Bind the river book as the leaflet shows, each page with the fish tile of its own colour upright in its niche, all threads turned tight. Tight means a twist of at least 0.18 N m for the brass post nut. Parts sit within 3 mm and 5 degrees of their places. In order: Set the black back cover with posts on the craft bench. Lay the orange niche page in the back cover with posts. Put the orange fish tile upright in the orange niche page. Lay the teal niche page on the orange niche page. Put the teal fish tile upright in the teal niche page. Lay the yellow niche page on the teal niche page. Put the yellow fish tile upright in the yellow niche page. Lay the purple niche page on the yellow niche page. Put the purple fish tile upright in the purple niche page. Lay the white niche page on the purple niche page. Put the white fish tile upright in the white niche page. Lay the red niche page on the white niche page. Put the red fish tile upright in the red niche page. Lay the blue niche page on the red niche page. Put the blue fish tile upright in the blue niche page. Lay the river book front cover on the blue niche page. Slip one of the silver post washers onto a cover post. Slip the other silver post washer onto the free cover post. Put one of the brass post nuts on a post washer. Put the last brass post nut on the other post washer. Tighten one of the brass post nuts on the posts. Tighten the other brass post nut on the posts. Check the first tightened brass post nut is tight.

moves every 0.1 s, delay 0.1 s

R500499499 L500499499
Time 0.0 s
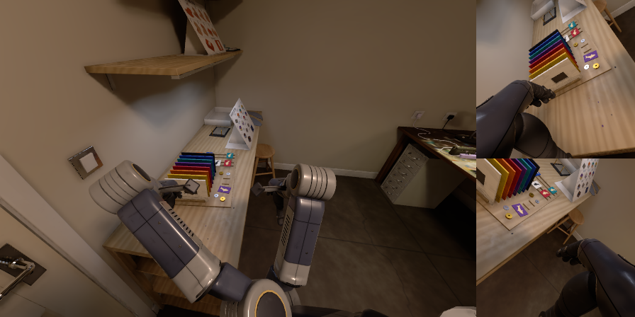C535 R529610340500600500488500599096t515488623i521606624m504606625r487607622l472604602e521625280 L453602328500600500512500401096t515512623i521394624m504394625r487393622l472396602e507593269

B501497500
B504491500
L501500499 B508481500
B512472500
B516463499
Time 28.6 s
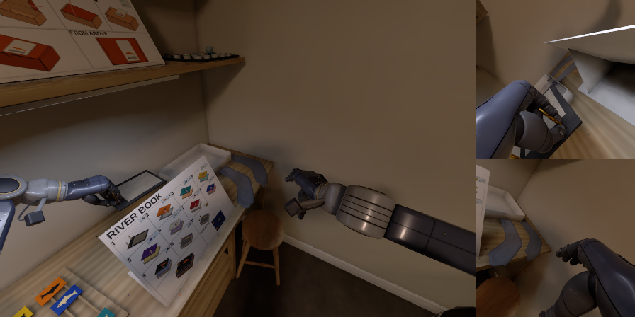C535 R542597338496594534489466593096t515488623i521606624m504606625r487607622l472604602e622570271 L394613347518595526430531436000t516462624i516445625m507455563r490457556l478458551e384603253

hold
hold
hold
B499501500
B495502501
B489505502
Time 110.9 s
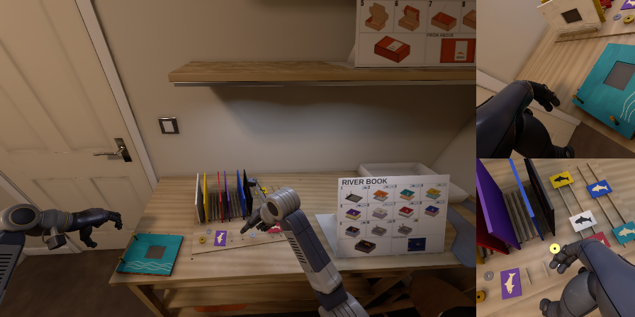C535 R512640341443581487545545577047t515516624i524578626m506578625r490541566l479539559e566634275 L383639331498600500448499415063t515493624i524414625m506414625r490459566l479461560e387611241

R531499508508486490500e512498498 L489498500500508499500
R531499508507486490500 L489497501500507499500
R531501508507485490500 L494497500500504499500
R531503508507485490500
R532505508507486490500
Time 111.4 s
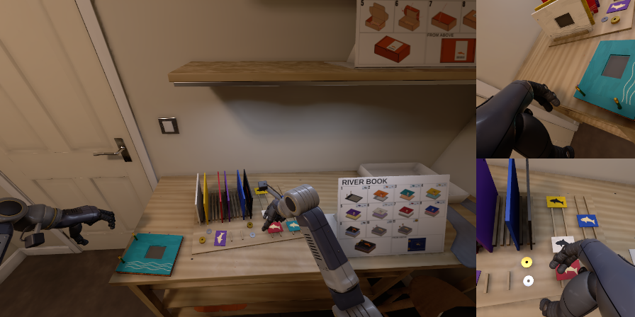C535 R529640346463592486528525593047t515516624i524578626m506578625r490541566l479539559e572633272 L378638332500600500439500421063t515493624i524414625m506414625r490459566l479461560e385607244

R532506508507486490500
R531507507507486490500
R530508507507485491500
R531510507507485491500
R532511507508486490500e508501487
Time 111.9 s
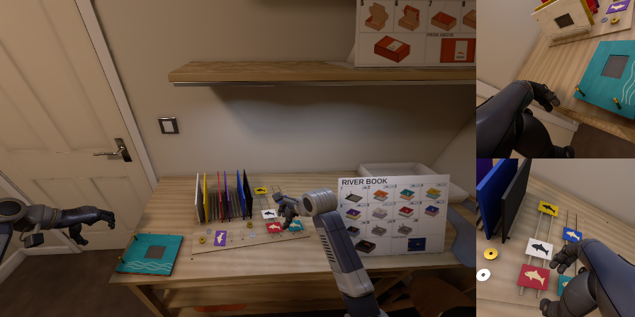C535 R547644351484598491504510599047t515516624i524578626m506578625r490541566l479539559e575634266 L378638332500600500439500421063t515493624i524414625m506414625r490459566l479461560e385607244

R531511507508486490500e508500488
R529510507507487491500 L500499499
R518506504504492494500
hold
hold
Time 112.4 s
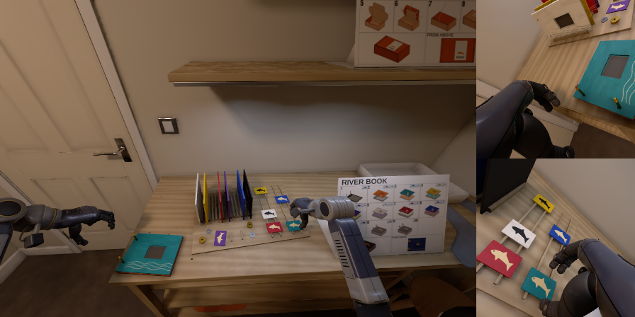C535 R561649355500600500484500599047t515516624i524578626m506578625r490541566l479539559e578634262 L377638332500600500439500421063t515493624i524414625m506414625r490459566l479461560e385607244

hold
L501499499
hold
R500501499
hold
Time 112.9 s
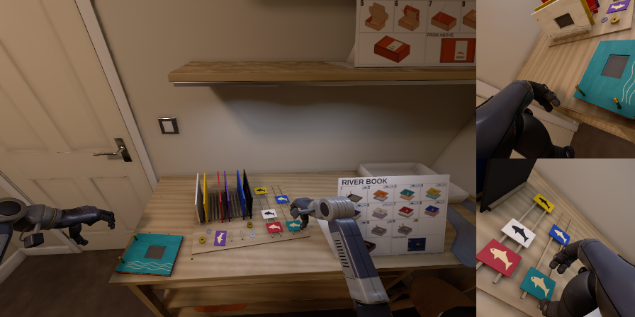C535 R560650355500600500485500599047t515516624i524578626m506578625r490541566l479539559e578634262 L378638332500600500439500421063t515493624i524414625m506414625r490459566l479461560e385607244

R500500499
hold
hold
R500515503
R500529507500499500500
R500525505
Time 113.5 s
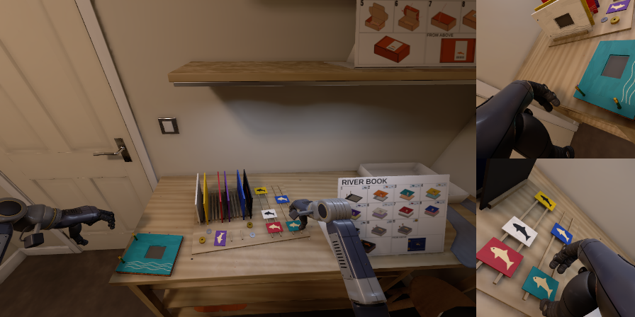C535 R560656357500600500484500599047t515516624i524578626m506578625r490541566l479539559e576635261 L378638332500600500439500421063t515493624i524414625m506414625r490459566l479461560e385607244

R500514501
R501506499
hold
hold
Rt500505500i500495500m500496500
Rm500495500
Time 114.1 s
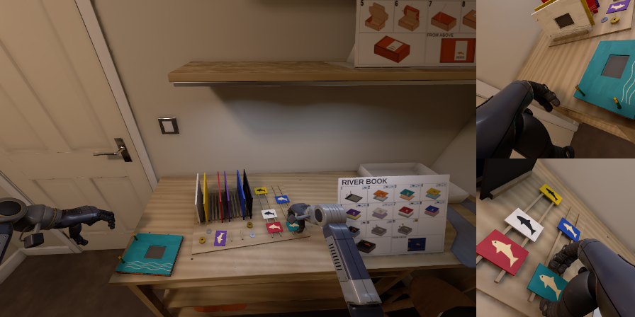C535 R560660357500600500484500599047t515516624i524577626m506578625r490541566l479539559e575636260 L378638332500600500439500421063t515493624i524414625m506414625r490459566l479461560e385607244

Rt500505500i500494500m500495500
Rt500499500i500499500m500495500
Rt501501500i500498500m500499500
Rt501506499i499497499m500498499r500500499l500500499
Rt501509499i499496499r500500497l500500498
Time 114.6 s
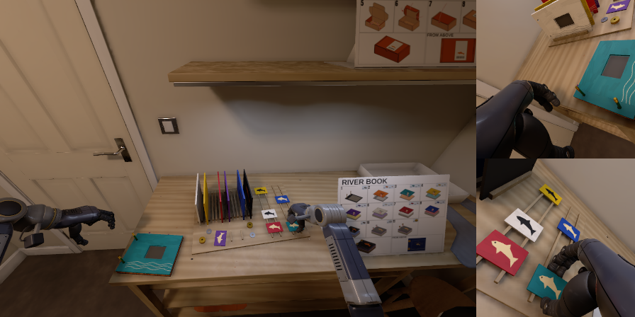C535 R560660357500600500484500599040t515518624i524573626m506573626r490541566l479539559e575636260 L378638332500600500439500421063t515493624i524414625m506414625r490459566l479461560e385607244

Ri499496499m500497499l500500497
Rr500500497
Rt500504500i500496500m500497500r500500497l501500498
Rt500505500m500497500l501501498
R500500499t500506499i500496499m500496499r500500497l501501498
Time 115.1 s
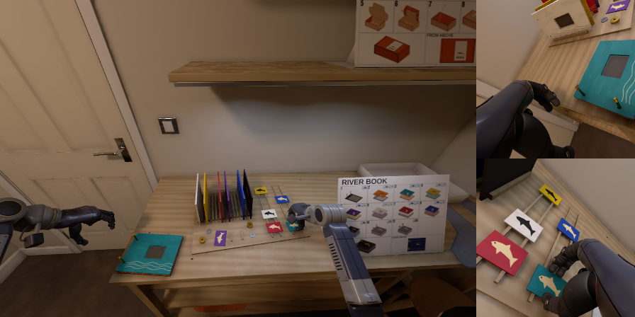C535 R560659357500600500484500599031t515524624i523569625m507570625r490541562l479539556e575636260 L378638332500600500439500421063t515493624i524414625m506414625r490459566l479461560e385607244

R500496499t501508498l500500498
R499488499i500497499m500496499r500501497l500500498
R492475497t501508498l500500498
R481465495500501500500r500501497l500501498
R470464493500502500500r500501498
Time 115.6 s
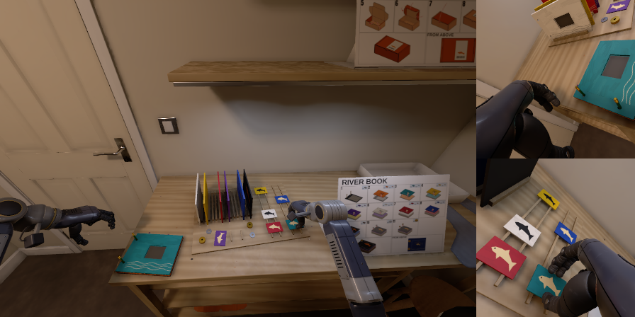C535 R557652356500600500484500599029t515525624i524568625m507571625r490541558l479540553e577634263 L378638332500600500439500421063t515493624i524414625m506414625r490459566l479461560e385607244

R462469491500502500500r500501498l500501499
R455479490500502500500e498494519
R451488489500502500500e495495518
R449494489500502500500e490496518
R448497489500502501500e486497519
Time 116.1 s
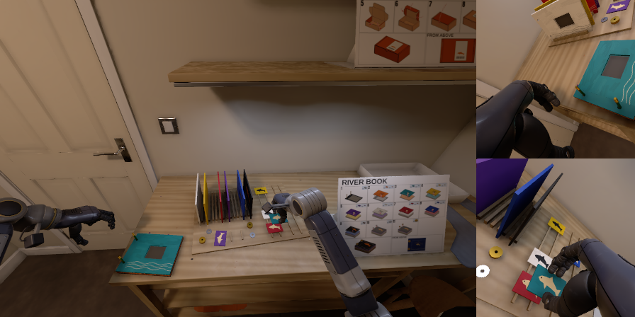C535 R534640351501600500488500599029t515525624i524568625m507571625r490542556l478541551e574632273 L378638332500600500439500421063t515493624i524414625m506414625r490459566l479461560e385607244

R449499489500502501500e484496521
R449500488500502500500e482494523
R449500488500502500500e479492524
R449500489500502501500e476491524
R449500489500502501500e472489524
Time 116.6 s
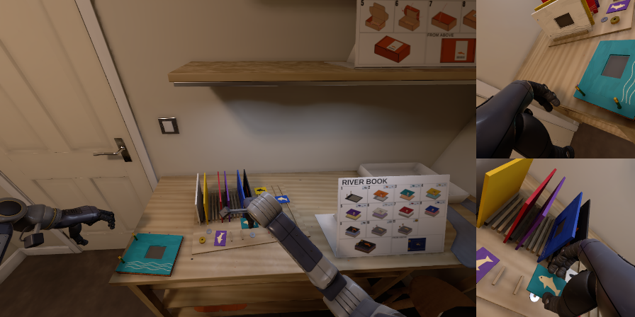C535 R505639345500600500492500600029t515525624i524568625m507571625r490542556l478541551e563628286 L378638332500600500439500421063t515493624i524414625m506414625r490459566l479461560e385607244

R449499489500502500500e469488523
R449499489500502500500e465487521
R449500488500502501500e463486518
R450500488500502501500e462485514
R450501489500502500500e459484510
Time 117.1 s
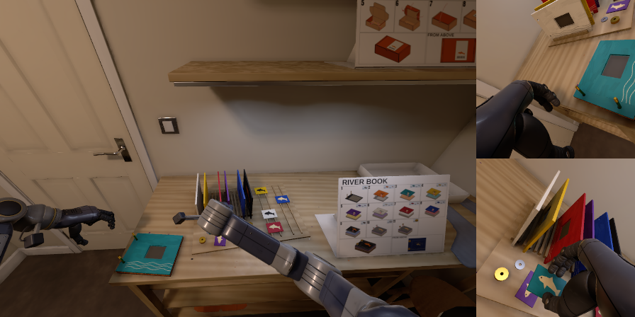C535 R476640339500600500496500600029t515525624i524568625m507571625r490542556l478541551e544621296 L378638332500600500439500421063t515493624i524414625m506414625r490459566l479461560e385607244

R450505489501502501500e458484506
R450509489501502501500
R451512489500502501500
R452515489500502501500
R453519489500502501500
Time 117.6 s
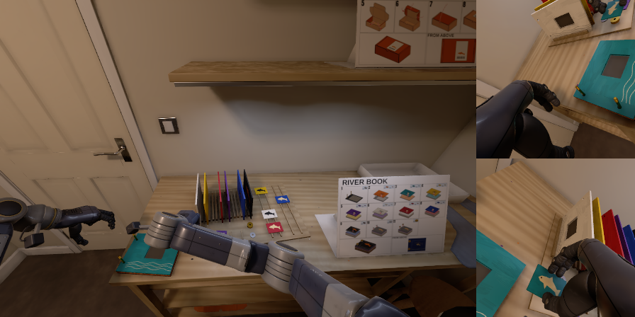C535 R448645334500600500501500600029t515525624i524568625m507571625r490542556l478541551e521613296 L378638332500600500439500421063t515493624i524414625m506414625r490459566l479461560e385607244

R455520490500502501500
R457520491501502500500
R460519492501502500500
R473513494
R490504497
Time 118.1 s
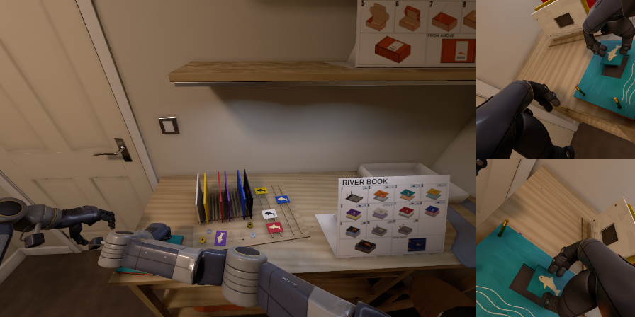C535 R424656329501600500505500600029t515525624i524568625m507571625r490542556l478541551e499602286 L378638332500600500439500421063t515493624i524414625m506414625r490459566l479461560e386607244

hold
hold
R503500500500500501500
hold
R501500499
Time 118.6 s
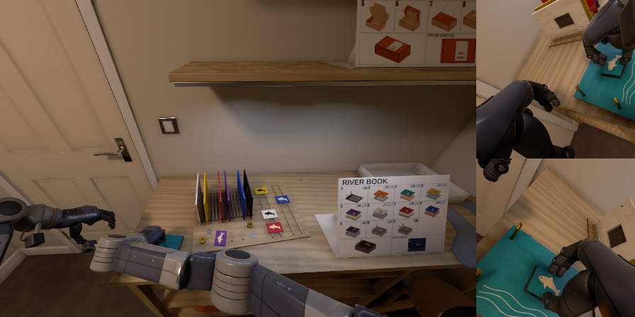C535 R423656328500600500505500600029t515525624i524568625m507571625r490542556l478541551e499602286 L378638332500600500439500421063t515493624i524414625m506414625r490459566l479461560e385607244

R501503500501502502500
R502506501502503503500
R502506501502502503500
R502504499
R503502497
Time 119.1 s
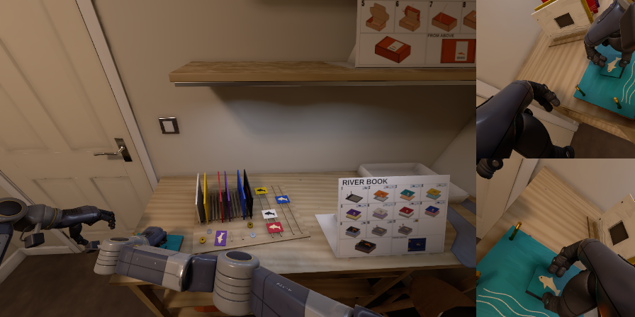C535 R422659329496600502508498600029t515525624i524568625m507571625r490542556l478541551e500604285 L378638332500600500439500421063t515493624i524414625m506414625r490459566l479461560e386607244

R504500496
R503501498498500498500
R501500500497500497500
R499500500497500497500
R500500500497500498500t501506499r500501500
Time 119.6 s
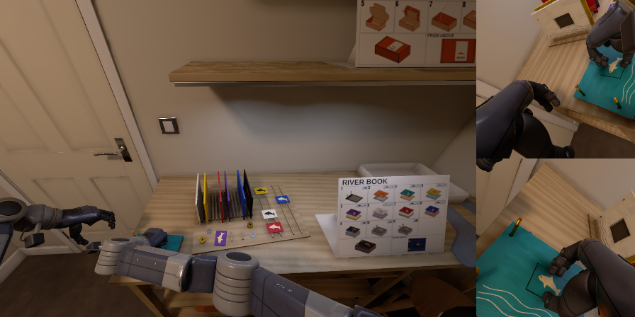C535 R423660329499600499508501600027t515526623i523565624m507571625r490542556l478541551e498602284 L378638332500600500439500421063t515493624i524414625m506414625r490459566l479461560e386607244

Rt500502500i500503501m500498499r500499502l500500501
Rt500496500i500508501m500502499r500499504l501498506
Rt500493501i500510501m500504500r500499505l500498505
Rr500499504l500499503
Ri501507501l500500502
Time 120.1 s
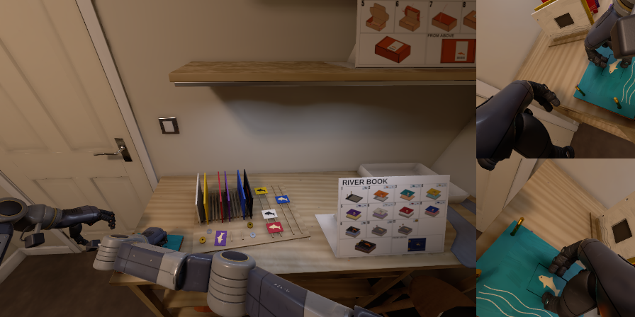C535 R423660329500600497508503600036t515521624i523571625m507573625r490541561l478539556e498601284 L378638332500600500439500421063t515493624i524414625m506414625r490459566l479461560e386607244

Ri501506501r500500502
Ri501506501r500500502
R501497500i501507501r500500502l501500502
R501487501r500500502
R501481500i500503500r500500502
R502486499i500498500l500500501
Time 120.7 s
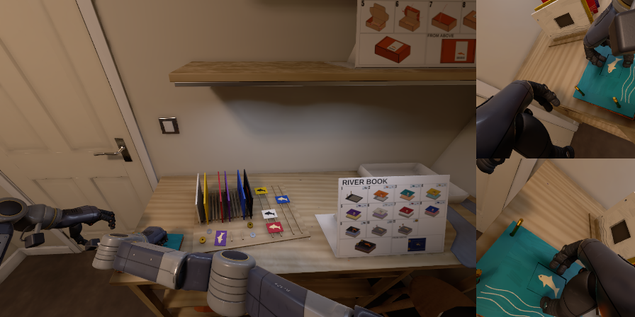C535 R423656329501600497508503600043t515518625i524579626m507575625r490541565l479539559e498600285 L378638332500600500439500421063t515493624i524414625m506414625r490459566l479461560e386607244

R502495498i500496500
hold
hold
R515490502500502503500t500505500i500493500m500495500e517508513 L509479503501502501500t500494500i500507500m500506500e494489504
R529480505500504506500e535519523 L517458507502504501500t500488500i500513500m500512500
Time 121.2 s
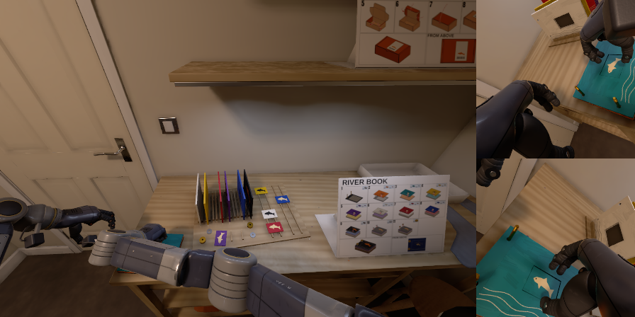C535 R423654329500600497508503600041t515518625i524575626m507575625r490541566l479539560e502602288 L379637332500600500439500421063t515492624i524414625m506414625r490459566l479461560e385605244

R538478507499504507500t500505500m500495500 L528455512502506502500t500488500i500513500m500512500
R539477507499505508500t500504499i499497499m500499499 L536462516503508502500t500489500i500512500m500512500
R537476507499505508500t500508498i499496499m500497499r500500498l500500498 L542473519504510502500t500490500i500511500m500512500
R536477506499505507500t500501500i499500500m500499500r500499500l501500500 L546484521505511502500t500491500i500511500m500512500
R536477506500505507500 L548492523505512503500t500490500i500510500m500511500e506495524
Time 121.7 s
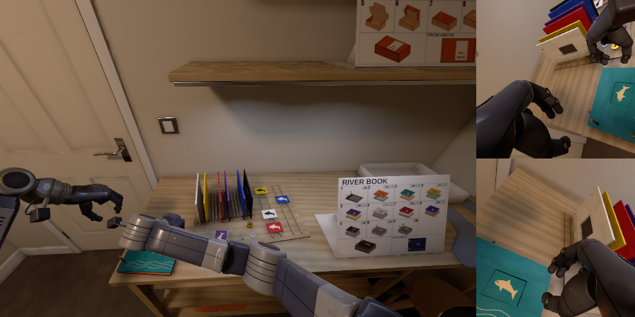C535 R441641333485599497516506599025t515527623i523567625m507569624r490541565l479539559e521613296 L396618341497600506427502431028t515476625i524434625m506433625r490459566l479461560e383599255

R537477507500505507500i500502500l500500501 L549497523505512503500t500490500i500504500m500505500e508496524
R537477507499505507500 L550499523506512503500t500496500i500503500m500503500e511499526
R536477506499504508500 L551500523506512503500t500496500e513499527
R536478506499504508500 L550500523505512502500t500497498i499503499m500503499r500500499l500500499e515497529
R536477507499505507500 L549499523505512502500t500498500i500501500m500501500e516495529
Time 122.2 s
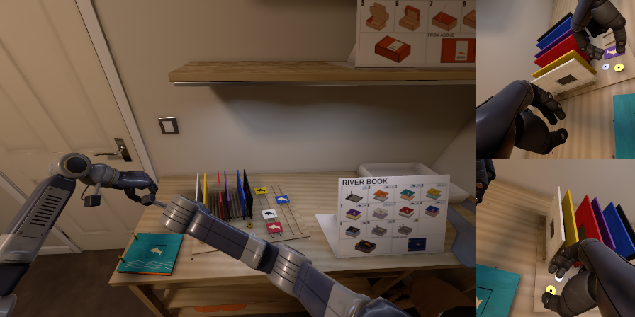C535 R460629337470595498524509597029t515525625i523569625m507569625r490540566l479539560e536619296 L423617355494598517413503450010t515466625i524441625m506441625r490459566l479461560e389598269

R536477506499505507500 L549499523506512503500e518494530
R535477506499505507500 L549500523506512503500l501500500e521494530
R536478506499505507500 L549502523505511503500m500499500r500500501e524494530
R536478506500504507500 L549504523506511503500e526493529
R536477506500504508500 L547510522506512502500e527496525
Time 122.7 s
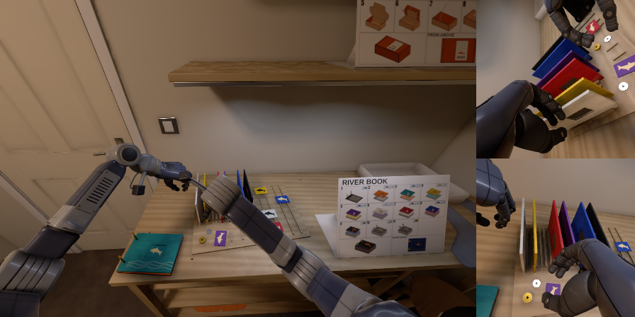C535 R479616341457590500531515594029t515525625i523569625m507569625r490540566l479539560e546621295 L449618369493596527404502471008t515465625i524442625m506442625r490459566l479461559e401594285

R534478506499504507500 L543517519505511502500
R521487503499503504500 L527513511503506501500
R507495500 L509505503
L499500499501500500500
hold
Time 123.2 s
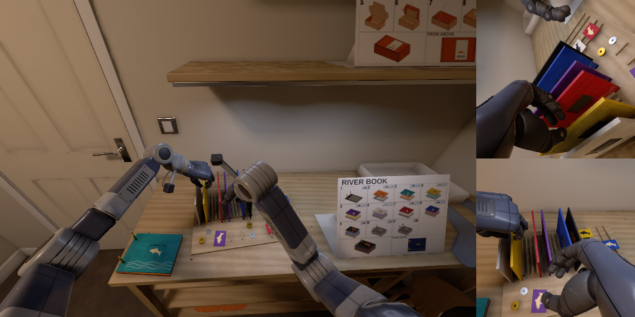C535 R490609343450586501534519592029t515525625i523569625m507569625r490540566l479539560e549622295 L463623377495594533401501483008t515465625i524442625m506441625r490459566l479461559e408594291

hold
L501499499
R502500500
hold
hold
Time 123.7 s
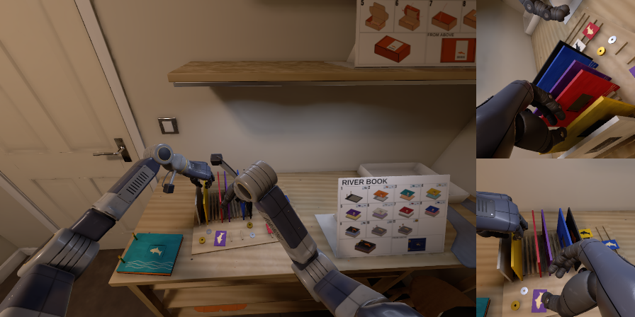C535 R490609344450587501534518592029t515525625i523569625m507569625r490540566l479539560e549622296 L463623377495594534401500483008t515465625i524442625m506441625r490459566l479461559e408594291

R500499499
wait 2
L500509503
L499518506500501500500
L499516505
L500509503
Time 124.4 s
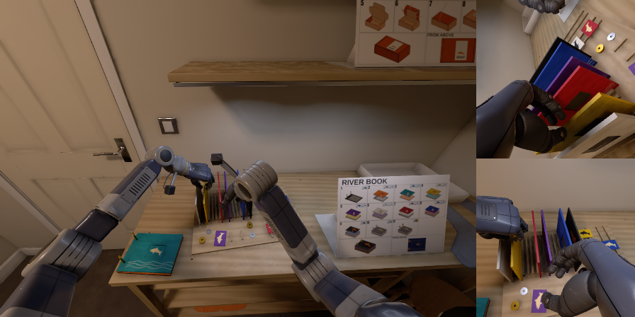C535 R490609344450587501534518592029t515525625i523569625m507569625r490540566l479539560e549621296 L463628379495594534401500484008t515465625i524442625m506441625r490459566l479461559e410596291

L500505501
L499504500
hold
L500500499
Lt500495500i500504500m500504500
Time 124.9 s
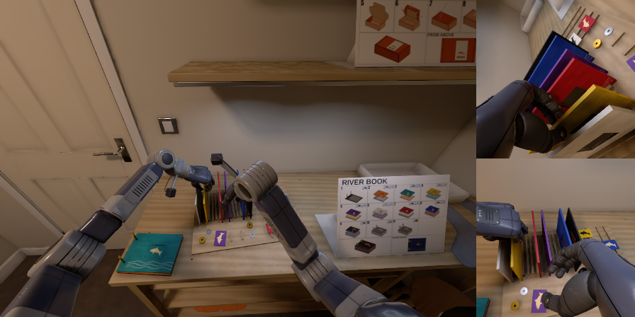C535 R490609344450587501534518592029t515525625i523569625m507569625r490540566l479539560e549621296 L463631380495594534401501484008t515465625i524442625m506441625r490459566l479461559e411596291

Lt500494500i500505500m500505500
Li500505500m500505500
Lt500497499i499501500m500501500
L500500499t501490496i498504498m500503498r500500498
Lt502483493i498507497m499506496r500500497l500500498
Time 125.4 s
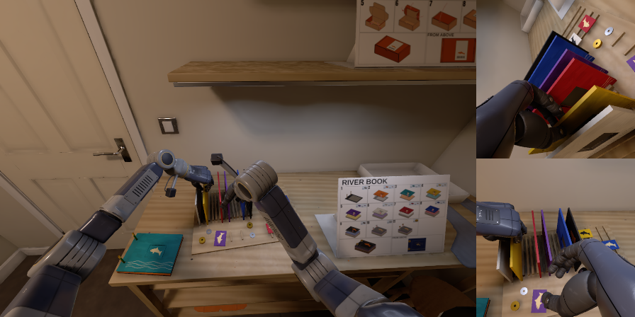C535 R490609344450587501534518592029t515525625i523569625m507569625r490540566l479539560e549621296 L462631380495594534401501484003t515463625i524444626m506444626r490459566l479461559e411596291

Lt502480492i498509496m499508495
Lr500500497l501500497
Li498509496m500509496r500500497
Lt502482493l501499497
Lr500500497
R501499499500500501500 L500496498
R501497499500502503500 L501484497r500500497l500500498
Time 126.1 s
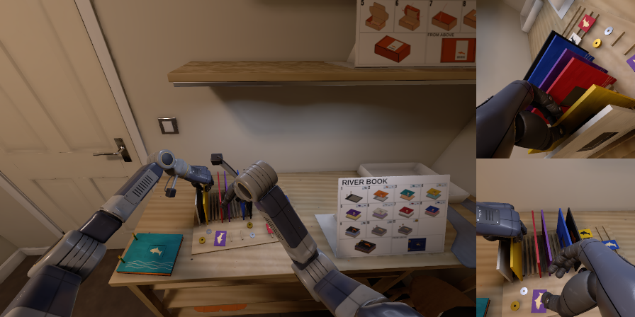C535 R490609344450586501534518592029t515525625i523569625m507569625r490540566l479539560e549622296 L462631379495594534401501484001t515461624i523445625m507445625r491460560l480460554e411596291

R501495499500504506500 L503471494498500500500
R501495498500504507500 L505466481493500499500e495483505
R502495498500504507500 L507468468487500498500r499499498l500499499e492483502
R502494498499505507500 L506472460484500498500
R501494499499505507500 L506473457483500498500
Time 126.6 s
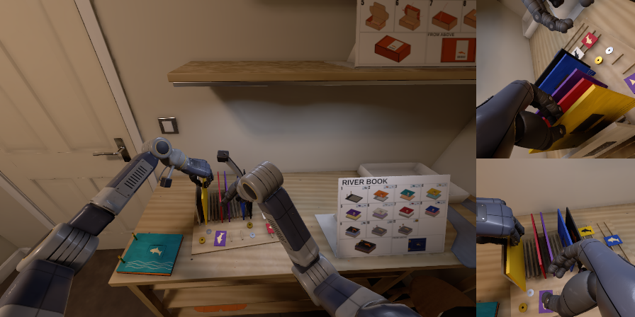C535 R490606344441580505538523590029t515525625i523569625m507569625r490540566l479539560e549623294 L465616369497598521401500484001t515461624i523445625m507445625r490459558l479460552e407589292

R501495499500504507500 L507474456482500498500r500499499l500499499
R501495498500504507500 L507475456482500497500
R502494498500504507500 L506477460482498497500e496493500
R501494499499504507500 L504481466482496498500r500499499e496492500
R501495499499504507500 L500488479484492499500
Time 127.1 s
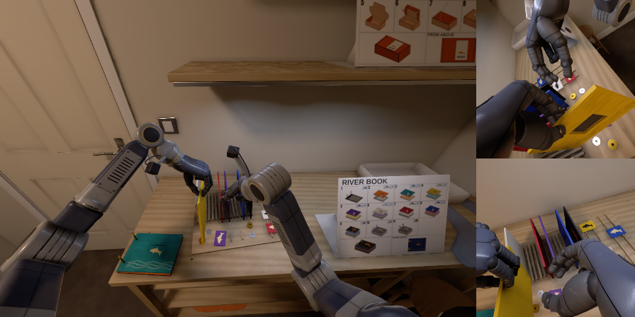C535 R490603344431572509542529586029t515525625i523569625m507569625r490540566l479539560e548625292 L468603346502599489402500482001t515461624i523445625m507445625r490458557l478459551e404586292

R501495498500504507500 L496495492486489500500
R501495498500505507500 L494500501487487500500
R501494499500505507500 L493503506489485501500
R501495499499504507500 L493505509490485502500
R501496498499504507500 L492505511491485502500
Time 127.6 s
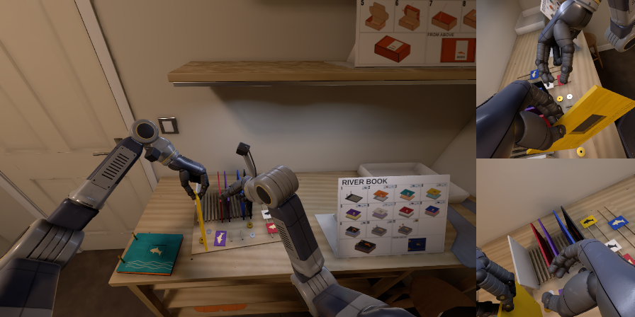C535 R490600344423562515545536582029t515525625i523569625m507569625r490540566l479539560e548627289 L465602344508594466409493460001t515461624i523445625m507445625r490458556l478459551e404585292

R501497498 L492505511491485502500
L492506511491485502500
L492506511491484502500
L492505511491484502500
L491505511491485502500e501494502
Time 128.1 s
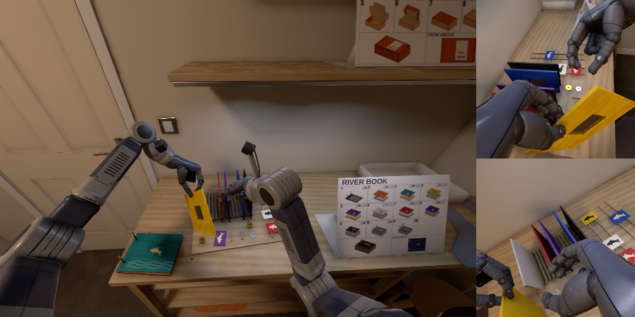C535 R490599344420558517545539580029t515525625i523569625m507569625r490540566l479539560e548627288 L461605350517587453424481437001t515461624i523445625m507445625r490458556l478459551e405584292

L491506511491485502500e501494502
L491506511491485502500e502495502
L492505511491485502500
L492505511491484502500
L492506509492485502500
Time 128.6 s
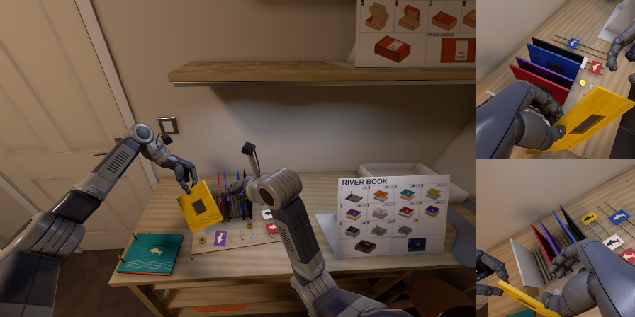C535 R490599344420558517545539580029t515525625i523569625m507569625r490540566l479539560e548627288 L456609356529578445446466423001t515461624i523445625m507445625r490458556l478459551e405582294

L495503505495491501500i499508497
hold
hold
hold
hold
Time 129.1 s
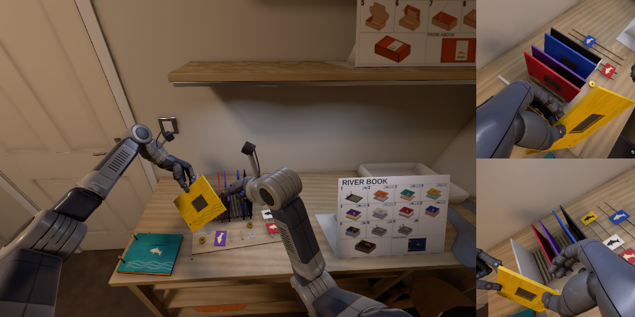C535 R490599344420558517545539580029t515525625i523569625m507569625r490540566l479539560e548627288 L454610359534575444455461420001t515461624i524445625m507445625r490458556l478459551e406582294

hold
R500499499
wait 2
R501499498
hold
R499501499501500501500t500504500i501497500m500496500
R488511502503500503500i501496500
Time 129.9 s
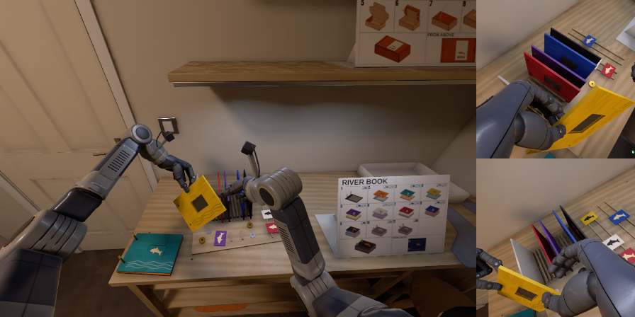C535 R490599344420558517545539581028t515525625i523568625m507568625r490540566l479539560e548628288 L454610358534575444455461420001t515461624i524445625m507445625r490458556l478459551e406582294

R478520505504500504500t500502500i500501500m499500500e502512481
R478519504503500503500t500508498i499497499m500497499r500501499l500500499e502509485
R483513503502500502500t500501500i500499500m500499500r500500501l501500500
R491506501t500506498i500496499m500497499r500501500l500500499
R498502500t501511497i499494499m500495498r500500498l500500498
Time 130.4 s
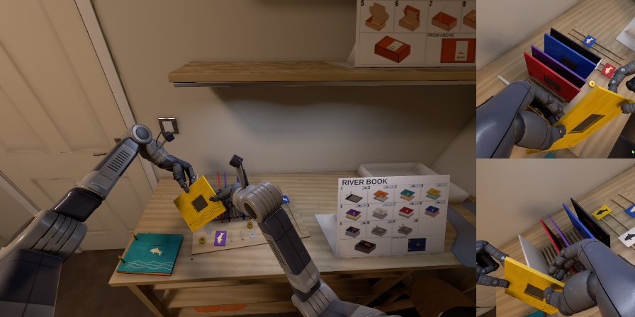C535 R480607346418553519543537582018t515532624i524565625m506564625r490540566l479539559e548632281 L454610359534575444455461420001t515461624i524445625m507445625r490458556l478459551e406582294

Rt501516495i499492498m499492497l501500497
Rt500497501i500501501m500499501r500500501l500500501
Rt499492503i501500501m500499502
Rt500498501i500501501m500501501r500500501l500500501
Rt501513496i499494498m500494498r500500497l500501498
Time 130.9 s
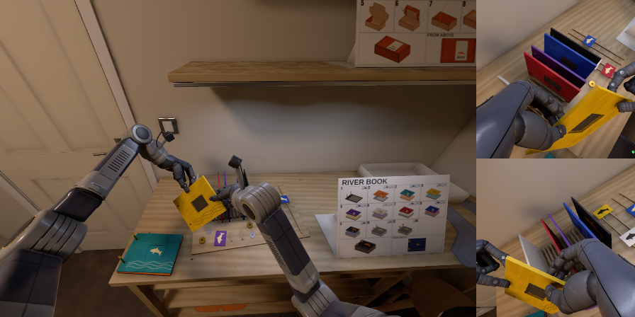C535 R480607346418553519543537582011t515534624i524561625m506560625r490540566l478539559e548632281 L454610358534575444455461420001t516461624i524445625m507445625r490458556l478459551e406582294

Rt503524490i498489496m499490495l501500497
Rt499499502i501498501m500498501r500500501l500500501
Rt500497501i500501500m500500501
Rt501507498i500497499m500496499r499500500l500501500
Rt502519491i498493496m500492495r500500497l501500497
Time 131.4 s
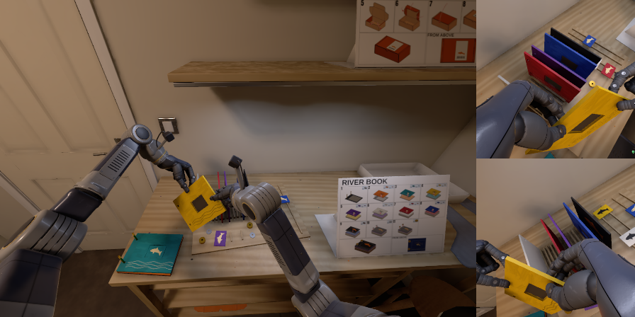C535 R480607346418553519543537582004t516539623i523558624m506558625r490540565l479539559e548632281 L454610359534575444455461420001t516461624i524445625m507445625r490458556l478459551e406582294

Ri499492497l501500497
Rt502518492i499491497m500490496r500500497l501500498
Rr500500497l500500498
Rm499490496l500500498
Rt502518492i498491497r500500497l500500498
Rl500501498
Lt501486495i498506498m499507497
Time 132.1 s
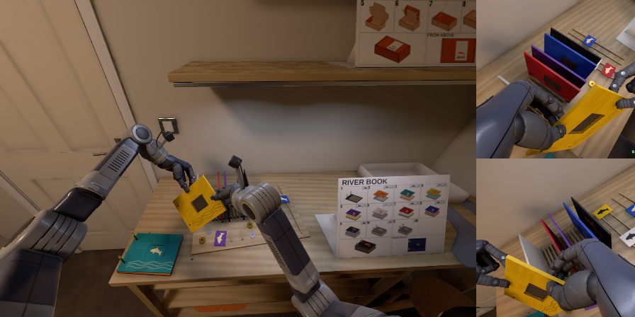C535 R480607346418553519543537582001t516542622i523557624m506557624r490540559l479540553e548632281 L454610358534575444455461420001t516461624i524445625m507445625r490458556l478459551e406582294

Rt502519492m499490495r500501498l500501498 Lt500495499i499502500m499502499
Lt500501500i500499500m500499500
Lt500502500i500498500m500498500
Rr499501499l500501499 Lt500503500i501497500m501497500
Lt500504500i500496500m500496500
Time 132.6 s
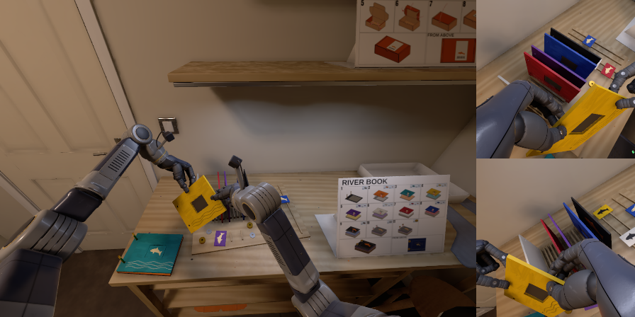C535 R480607346418553519543537582001t516542622i523558624m506557624r490541557l478541551e548632281 L454610359534575444455461420006t515464625i524442626m507443625r490458556l478459551e406582294

Lt500505500i500495500m500495500r500500503l500500503
Rr500502500 Lm499496500r500501504l500501503
Lr500502507l501502506
Li499500500r500501504
L498499499501500500500t500503500i499497500m500497500r500500504l500500503
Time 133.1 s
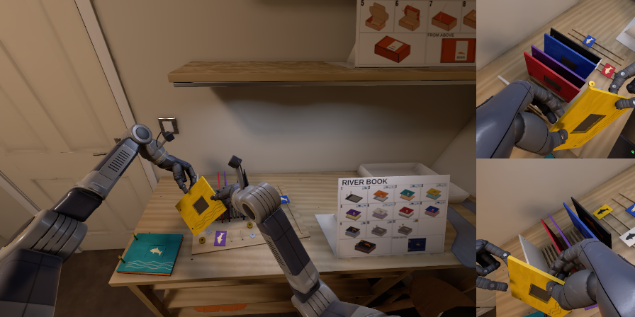C535 R480608346418553519543537582001t516542622i523558624m505557624r490543556l478542551e548632281 L454610359534575444455461420016t515468625i524437626m506438625r490459562l479461557e406582294

L485493501503501501500t500512500i500489500m500488500r500500502l500500502
R500499498499500501500 L471488502505502502500t500520500i500482500m500481500r500500502l500500502
R495501492495502506500 L460493495508503503500t500521500i500480500m500480500r500500502
R490502487491504511500 L454502486510504504500r500500502e473503478
R485501486488504513500 L452506481510504505500r500501501
